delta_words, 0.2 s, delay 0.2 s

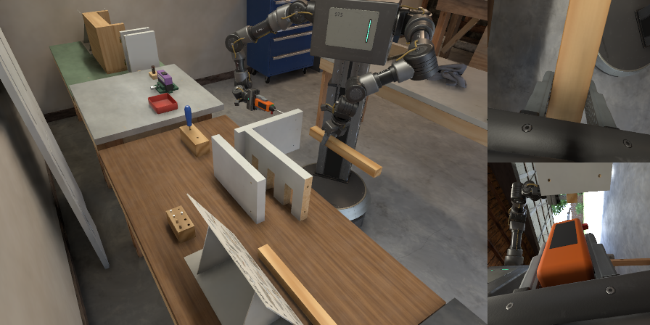R 103 830 1652, 62 -5 -78, -9 99 -13, 42. L 363 825 1296, -18 94 28, 85 0 53, 38. Base. Camera 937, -1 59 81, 100 1 0

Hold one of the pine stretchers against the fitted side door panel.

R left 31 down 75 near 32 tipaway 5 cw 6 tipright 7 close 10 L up 1 tipaway 0 close 10 B500500500
